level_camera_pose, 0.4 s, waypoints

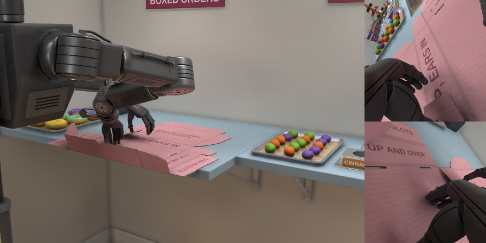R -254 397 1383, 0 100 -2, 2 2 100, 81, tips 13 -10 103, 18 89 104, 4 89 105, -11 90 102, -24 88 86. L -161 378 1521, 8 98 18, -92 0 40, 60, tips 12 -2 104, 17 -75 105, 4 -76 105, -10 -76 102, -23 -78 91. Base. Camera 1262, 0 22 98, 100 0 0
R436599596500600498502502600081t500500500i500500500m500500500r500500500l500500500 L460595630508598518408500540060t500500500i500500500m500500500r500500500l500500500 B500500500

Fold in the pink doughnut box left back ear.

R437602595500600493502507600081m499499503 L460596630508598518408500539060t500499501
